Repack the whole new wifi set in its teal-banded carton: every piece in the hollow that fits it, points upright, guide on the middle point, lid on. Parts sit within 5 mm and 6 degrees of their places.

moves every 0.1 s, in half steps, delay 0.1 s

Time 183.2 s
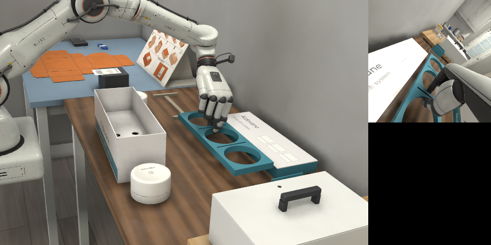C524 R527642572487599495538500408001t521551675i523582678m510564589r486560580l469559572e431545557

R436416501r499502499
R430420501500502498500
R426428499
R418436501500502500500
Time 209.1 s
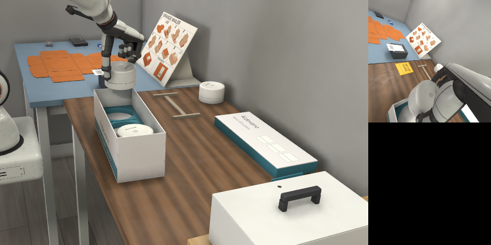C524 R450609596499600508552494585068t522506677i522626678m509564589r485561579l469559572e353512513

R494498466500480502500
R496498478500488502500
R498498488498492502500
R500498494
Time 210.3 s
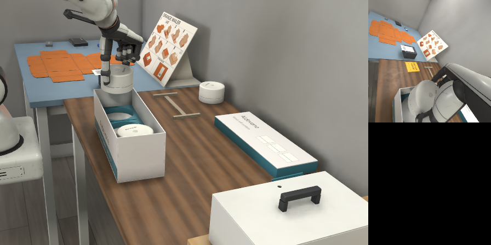C524 R449611590497600508539494592068t522505677i521626678m509564589r485561579l469559572e354512516

R502572500
R502574500
R498564498t501525499i502475499
R498544496
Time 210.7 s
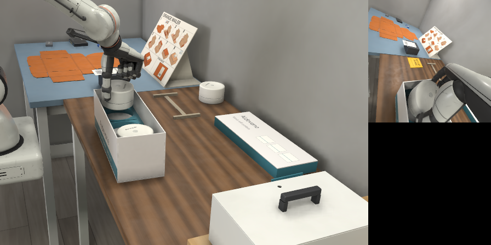C524 R449627590496600508539495592068t522506677i521626678m509564589r485561579l469559572e363511519

R500528498
R500520498
R500512496
R500504494
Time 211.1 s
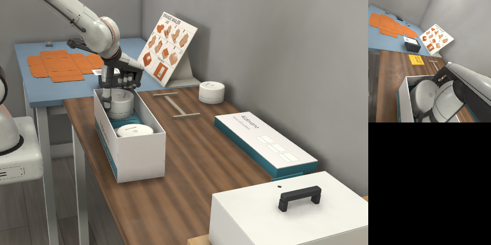C524 R449632590496600508539494592068t522506677i521626678m509564589r485561579l469559572e366510521

R500500494496500498500
R500500498494500498500
R498502504490500496500
R498506506490500496500
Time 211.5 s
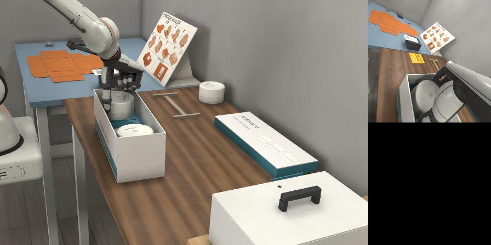C524 R449633589498600503539498592068t522506677i522626678m509564589r485561579l469559572e366510520

R498510506492500496500
R498514502t500519500i501482500
R498510500t500506500i500494500
R500502498500500500500t500499500i500501500
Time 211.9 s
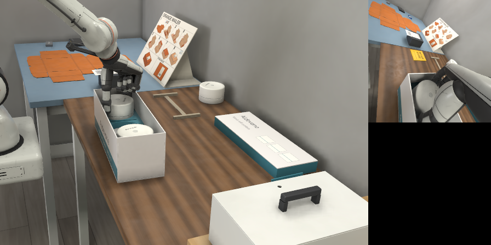C524 R449636590499600500539501592069t522505677i521627678m509564589r485561579l469559572e367510521

Rt500499500i500501500
Rt500498500i500501500
Rt500498500i500502500
Rt500497500i500503500
Rt500498500
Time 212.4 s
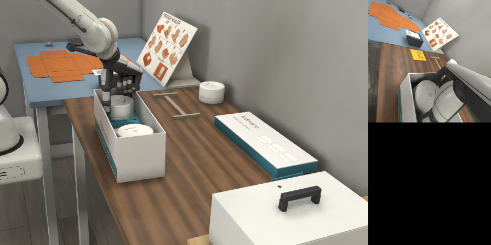C524 R449636590499600499539501592075t522501677i521631678m509564589r485561579l469559572e367510521

Ri500502500m500498507r500499502l500499502
Rt499499500i500502500m500499508r501497509l500497507
Rm500500508r501498506l500498505
Rm500500509r501499504l501498508
Rr500497505
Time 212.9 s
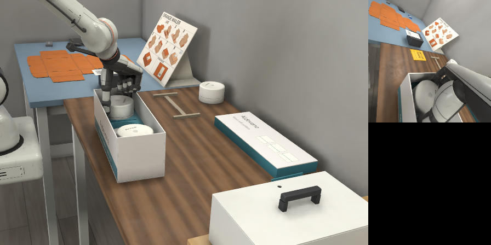C524 R449636590499600499539501592077t522499677i521633678m509563598r486558586l469557578e367510521

Rm500499506l501499506
Rr499499504
R500496500r499501502
R500482500r500501502
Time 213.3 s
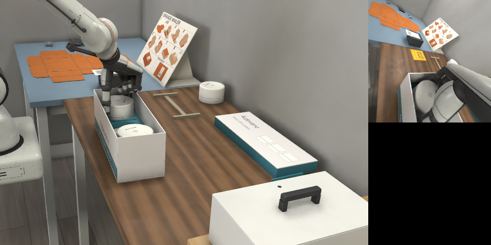C524 R449636590499600499539501592077t521499677i521633678m509562605r486556591l469555584e367510521

R498462500r500501502
R498438498
R500420498
R500422498
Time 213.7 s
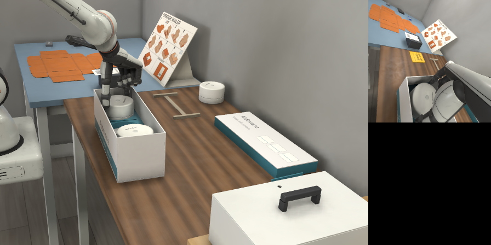C524 R449626590499600500539501592077t521499677i521633678m509562605r486557594l469555585e360511517

R500436498
R500462500
hold
hold
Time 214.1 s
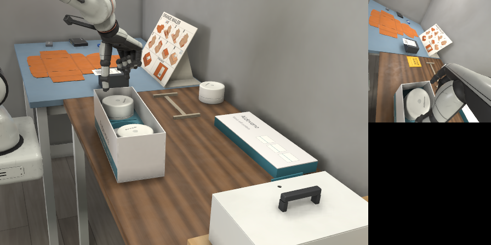C524 R449615590499600499540501592077t521499677i521633678m509562605r486557594l469555585e356512515

hold
R500498498
hold
B504502500
B514507500
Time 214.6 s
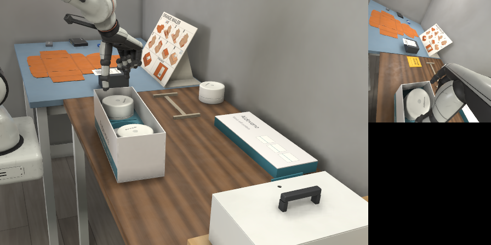C524 R449615590499600499539501592077t521499677i521633678m509562605r486557594l469555585e356512516

B528514500
B540519500
B546522500
R504502502 B543521500
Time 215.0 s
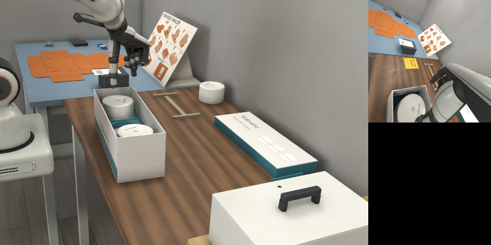C524 R459615601499600500540501592077t521499677i521633678m509562605r486557594l469555585e368512528

B534517501
B521510501
hold
hold
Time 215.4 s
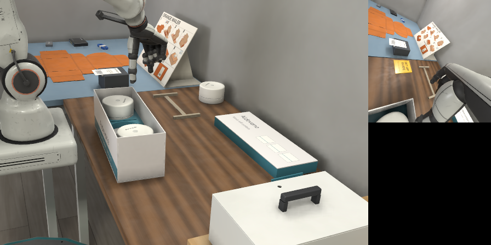C524 R469615613499600499539502592077t521499677i521633678m509562605r486557594l469555585e376512537

hold
hold
hold
hold
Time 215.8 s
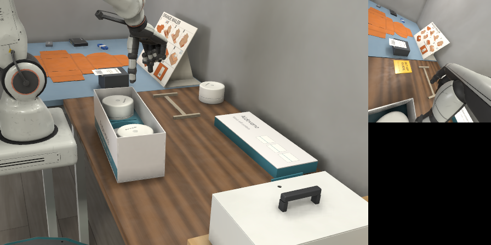C524 R468615612499600499539501592077t521499677i521633678m509562605r486557594l469555585e375512537

hold
R516502514500512500500t500495500i500505500
R534506530500524500500
R545510543500530500500
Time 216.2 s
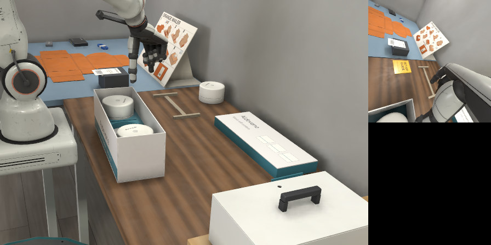C524 R470615614499600499545501589081t521496677i521636678m509562605r486557594l469555585e378511538

R549512549500534498500
R547510549502534498500
R545508545502532498500
R541506541502530496500
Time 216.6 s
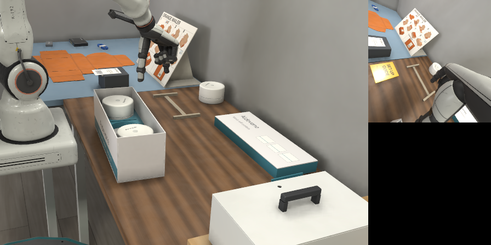C524 R481618624498600499565502576084t521494677i521638678m509562605r486557594l469555585e389510543

R537506539500528496500
R537506539500528498500
R538508537502528498500
R541508539502528496500
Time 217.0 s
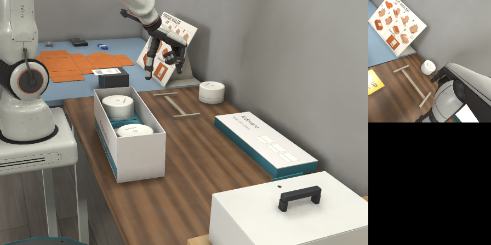C524 R489620632498600499580503560084t521494677i521638678m509562605r486557594l469555585e397511550

R545508543500530496500
R551510549500536498500
R557512557500542498500
R567514565500548498500
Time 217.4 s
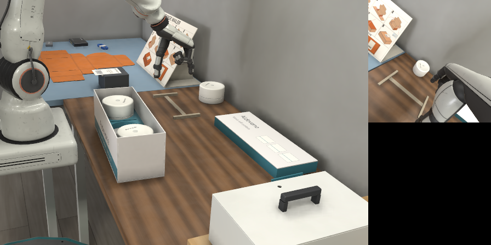C524 R500622642498600500592502538084t521494677i521638678m509562605r486557594l469555585e407514562

R575516571500552496500
R577518571500554496500
R573516569500552496500
R569514565500548496500
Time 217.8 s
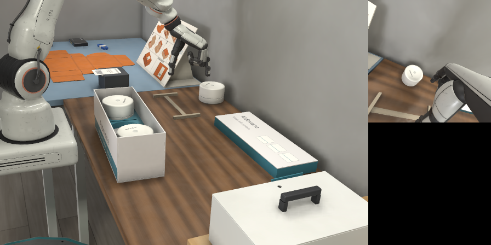C524 R516626657498600500600502501084t521494677i521638678m509562605r486557594l469555585e422526582

R559512557498542496500
R553510549498538496500
R545508543500532498500
R538508537502526498500
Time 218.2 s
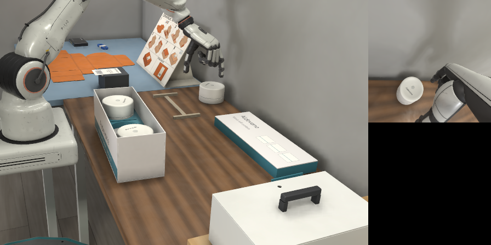C524 R529629669499600499595501470084t521494677i521638678m509562605r486557594l469555585e433545598

R534506530500524498500
R528506524500520498500
R520504518500514498500
R510502508500508500500
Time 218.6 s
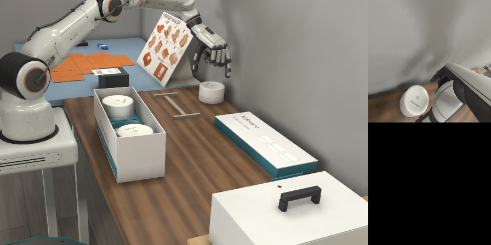C524 R536631676499600500589501454084t521494677i521638678m509562605r486557594l469555585e439564607

R504500502
hold
R500498498
R500496498
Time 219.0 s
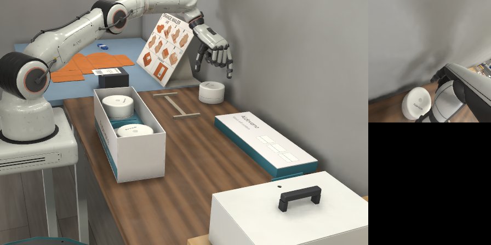C524 R537631677499600499588501452084t521494677i521638678m509562605r486557594l469555585e441568609

hold
hold
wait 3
R498496496
hold
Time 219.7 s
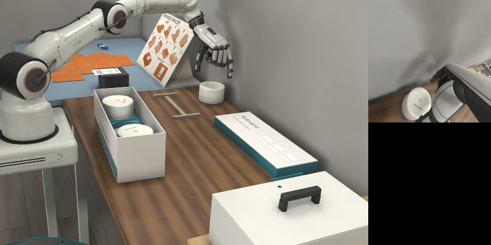C524 R537631677499600499588501452084t521494677i521638678m509562605r486557594l469555585e441568609

hold
hold
R498520496
R498542496
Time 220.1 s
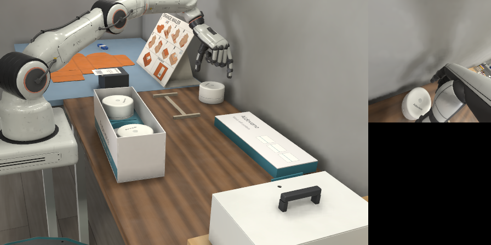C524 R537632677499600500588501452084t521494677i521638678m509562605r486557594l469555585e440567608

R498554496500500498500
R498552498502498498500
R496546498
R498538496
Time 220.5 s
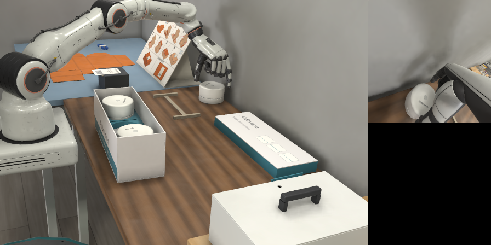C524 R537644677499600500588500453084t521494677i521638678m509562605r486557594l469555585e440567608

R500528496
R500520498
R498510498
hold
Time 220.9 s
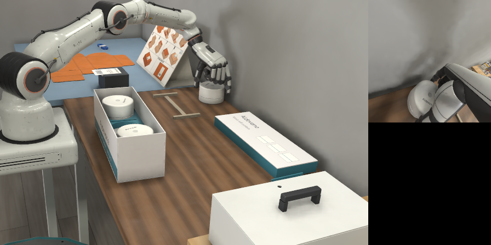C524 R537650677499600500588500453084t521494677i521638678m509562605r486557594l469555585e441568609

hold
Rt500502500i500498500
Rt500508500i500492500
Rt500511500i500489500
Rt500511500i500490500
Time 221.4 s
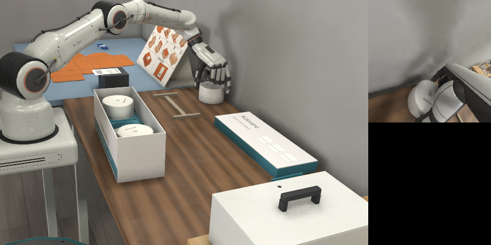C524 R537649677500600500588500453072t522502677i521630678m509562605r486557594l469555585e441568609

Rt500503500i500497500
Rt500510501i501489501m500500497r500501497l501501497
Rt500520501i501479501m500499495r500500496l501501496
Rt501525500i502476500r500500496
Rt501526499i502475499m500500495r500500496l501501496
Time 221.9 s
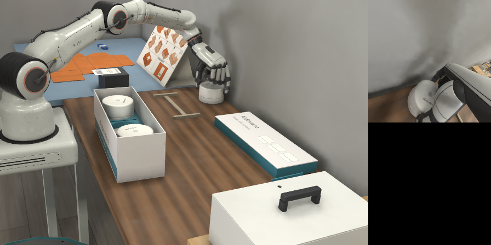C524 R537649677500600500588500453068t522505677i521627679m509561601r486557590l470556581e441568609

Ri501475499m500500495r500500496
Rm500500496r500501496l501501497
Rm500500496r500501496l500501497
Rm500500496r500501496l500501497
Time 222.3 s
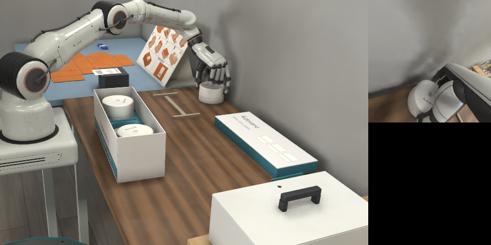C524 R537650677500600500588500453067t522506677i521626678m509561596r486558586l470558577e441568609

R498494498m500500496r499501496l500501497
R498478496m500501497r499501497l500501497
R498458496
R498430492500502500500m500502498r500502498
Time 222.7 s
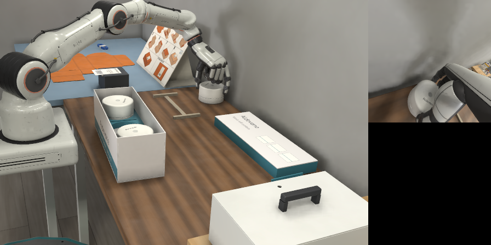C524 R537647677499600500588500453067t522506677i521626678m509562591r486559581l469559573e440567608

R492416484500504500500
R477416462500512498500
R459424439500520498500
R451438427500524500500
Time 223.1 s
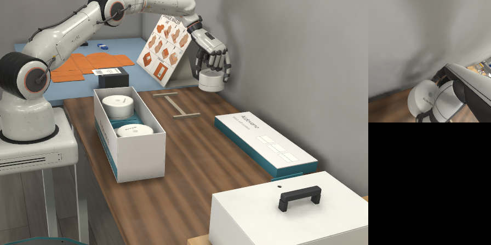C524 R533631672501600500585500447068t522506677i521626678m509564589r486560580l469559573e436553603

R449442419500526500500
R447448417498526500500
R445450415496526500500
R443456415496528500500
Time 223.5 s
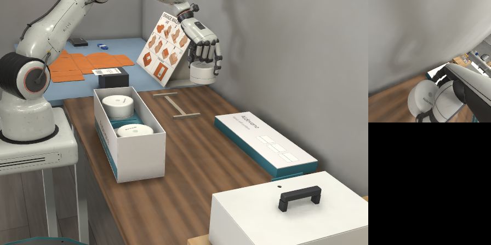C524 R522620655502600501573499432068t522506677i521626678m509564589r486560580l469559573e427536592

R445462415498528500500
R443466413498528502500
R441470409496530502500
R441476409496530500500
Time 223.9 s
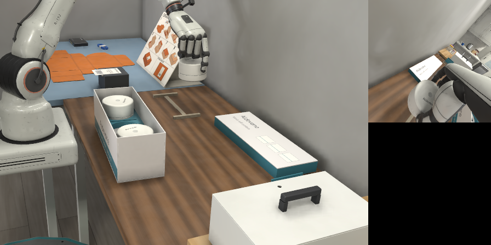C524 R510612637503600501558499418068t522506677i521626678m509564589r486560580l469559573e419525581

R439482409496532500500
R439488409496532502500
R441494409496530502500
R441498409496530502500
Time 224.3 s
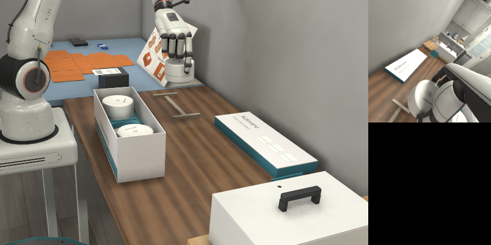C524 R497609618504600499538498407068t522506677i521626678m509564589r486560580l469559573e411517570

R441498409496530502500
R439498409496530500500
R441498411496530500500t499525499r499501499
R441498409496532502500
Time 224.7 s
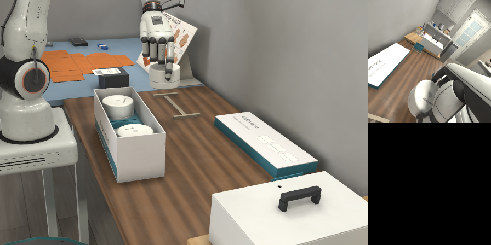C524 R484609599505600498517497401068t522506677i521626678m509564589r486560580l469559573e403513559

R441498409496532502500
R439498409496530502500
R439498409496530502500
R441498411494532502500t502525499
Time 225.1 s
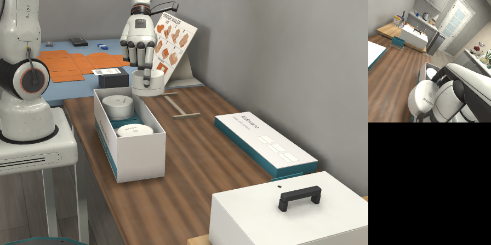C524 R471609579504600496494496400068t520505677i521626678m509564589r485561579l469559573e393511548

R445500415494530502500
R457500431496524502500
R469498452496516502500
R482498474496510502500
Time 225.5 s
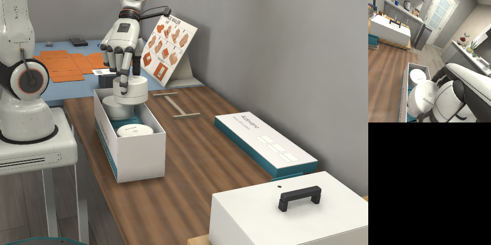C524 R461609563504600494475495403068t521505677i521626678m509564589r485561579l469559573e385510541

R492498488
R496500494498502502500
hold
R500498498
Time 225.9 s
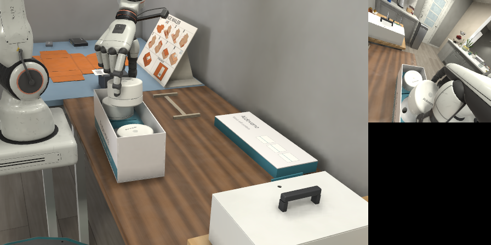C524 R459609560503600492472493404068t521505677i521626678m509564589r485561579l469559573e385511540

hold
hold
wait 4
R500500500
hold
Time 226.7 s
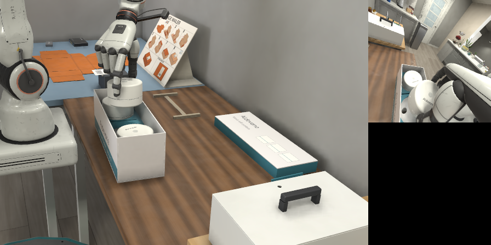C524 R459609560502600492472493404068t521505677i521626678m509564589r485561579l469559573e385510541

R500498500
hold
Rt503525500
R500500498
R500518498500500498500
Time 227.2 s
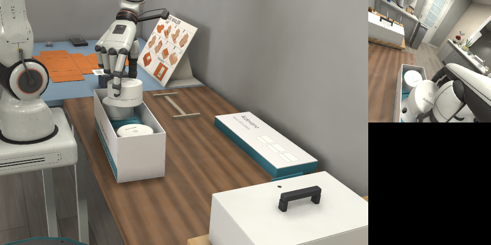C524 R459610560502600492472493404068t522505677i521626678m509564589r485561579l469559573e385510541

R500540496500500496500
R500560498
R498568498
R500562498
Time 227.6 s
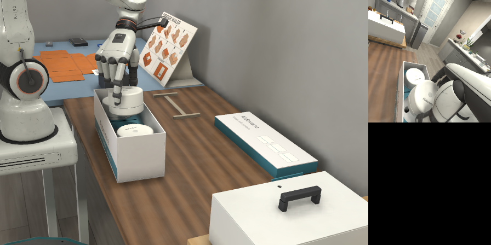C524 R459620560504600492472493404068t522505677i521626678m509564589r485561579l469559573e389510544

R500546498
R500530500502500500500t500526499
R498522500
R498514500
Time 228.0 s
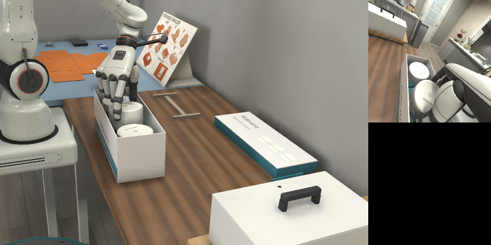C524 R459630560504600492472493404068t522505677i521626678m509564589r485561579l469559573e394511547

R498508500
R498500504
R498498506
R500500502506500502500
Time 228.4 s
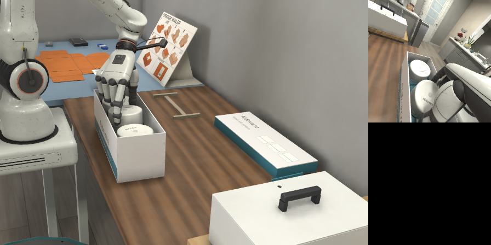C524 R459632561504600492472493404068t521505677i521626678m509564589r485561579l469559573e394511548

R502504494510500502500
R502504490512500502500
R500506492510500504500
R500510494
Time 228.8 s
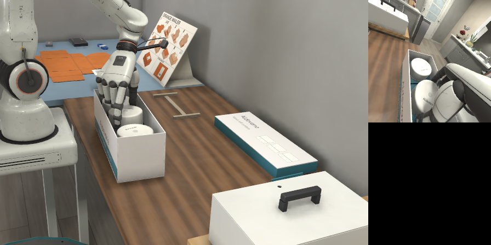C524 R459634560502600499472500404068t521505677i521626678m509564589r485561579l469559573e393510546

R500516496t500519500i501482500
R500510498t500506500i500494500
Rt500499500i500501500l500500501
Rt500499500i500501500l500500501
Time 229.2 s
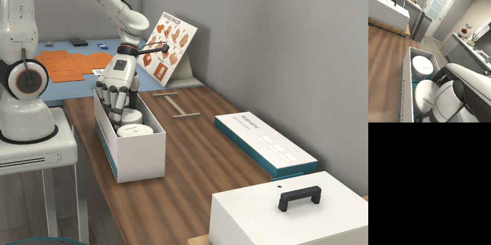C524 R459636560501600500472500404071t521504677i521628678m509564589r485561579l469559573e394511547

Rt500498500i500501500l501500500
R500500498502500500500t500498500i500502500l501500500
Rt500497500i500503500
hold
Rm500499506r500499502l500499502
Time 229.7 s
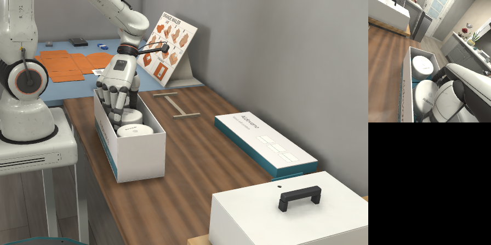C524 R459636560501600501472501404075t521501677i521631678m509564589r485561579l469559573e394511547

Ri500501500m500499508r500497509l501496505
Rm500500508r500498506l501498504
Ri501501500m500500508r500499504l501498507
Ri501501500m500499507r500500503
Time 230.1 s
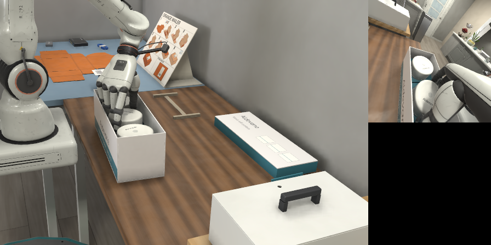C524 R459636560501600501472501404076t521500677i521632678m509563598r486558586l469556578e394511547

Rm500499506l501499506
Rr500500503l501500503
R500496500r500500503l501500502
R500482500r500500503
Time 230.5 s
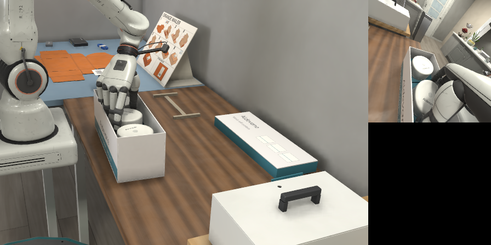C524 R459636560501600501472501404076t521500677i521633678m509562605r486558590l469555584e394511547

R500462500r500500503
R500436500r500499502
R498420500
R498424498
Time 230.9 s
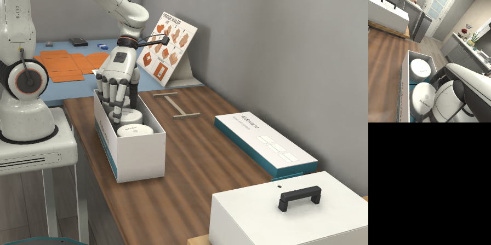C524 R459626560501600501472501404076t521500677i521633678m509562605r486557593l470555585e387510542

R500438498
R502464500
R500490500
hold
